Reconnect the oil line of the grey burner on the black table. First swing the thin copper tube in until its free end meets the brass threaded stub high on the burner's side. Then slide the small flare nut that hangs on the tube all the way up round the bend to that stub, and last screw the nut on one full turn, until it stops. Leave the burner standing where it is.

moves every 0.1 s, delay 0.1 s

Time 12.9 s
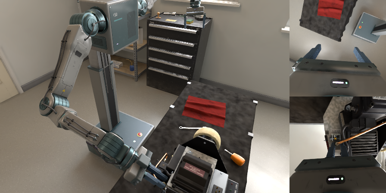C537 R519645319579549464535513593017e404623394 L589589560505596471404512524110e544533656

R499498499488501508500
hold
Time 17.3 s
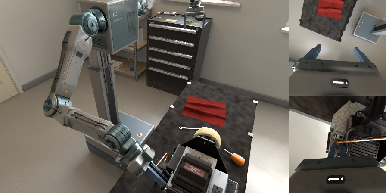C537 R519644319573551454532534588010e405625396 L589589560505596471404512524110e544533656

R498500500540502471500
R498500500542505468500
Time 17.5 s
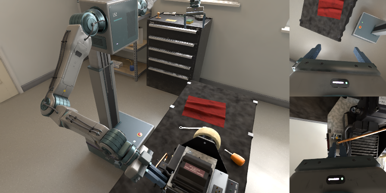C537 R519644319580548464535512593010e404623394 L589589560505596471404512524110e544533656

R498500500544508465500
R499501500545512465500
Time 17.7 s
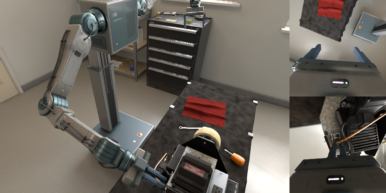C537 R519644319588540473536482591010e403622393 L589589560505596471404512524110e544533656

R499501500547515466500
R499501500548516469500
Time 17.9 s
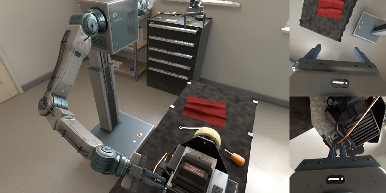C537 R518644318593526476535452581010e402623395 L589589560505596471404512524110e544533656

R500501500548515472500
R500501501548512476500
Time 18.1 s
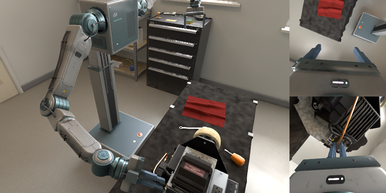C537 R518644318595515473529426561010e402626397 L589589560505596471404512524110e544533656

R500501501546509480500
R501501502545507482500
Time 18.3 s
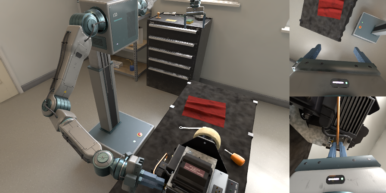C537 R518645318594508468520409535010e402628399 L589589560505596471404512524110e544533656

R501501502540506485510
R501500502527504490507
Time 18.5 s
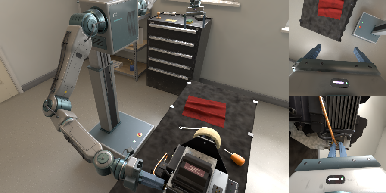C537 R518645318594507466511401509010e402628400 L589589560505596471404512524110e544533656

hold
R501499502504500498500
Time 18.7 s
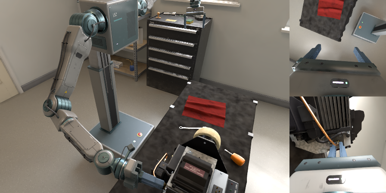C537 R518646318593507464503401489010e402629400 L589589560505596471404512524110e544533656

hold
hold
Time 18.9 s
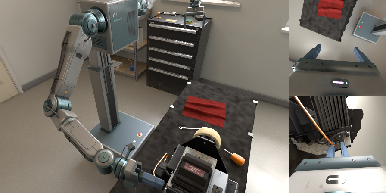C537 R518646318593507464502401486017e403629400 L589589560505596471404512524110e544533656

R499498500496499501500
R498497500482497507500
